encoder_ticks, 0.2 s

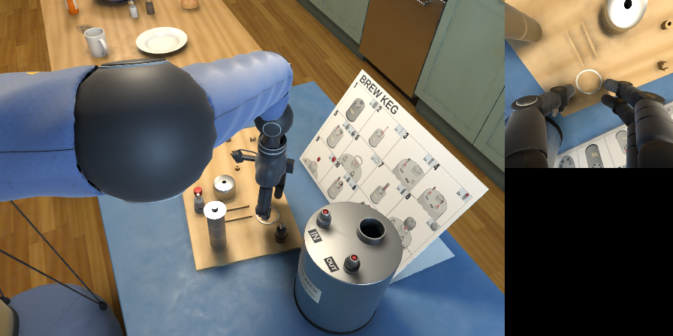R joints 101 19 -122 91 -62 9 98, 812 -64 64, 0 0 -100, 44 90 0, 48, tips 0 -36 176, 15 35 178, -15 34 178. Torso joints 784. Base. Camera 651 -658 845, 13 67 -73, 98 -19 0
3194,2264,660,3083,1348,2154,3159,48,0,-36,176,15,35,178,-15,34,178,784,0,0,2048

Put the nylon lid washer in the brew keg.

3190,2263,659,3081,1350,2151,3158,48,0,-36,177,15,34,178,-15,35,178,784,0,0,2048
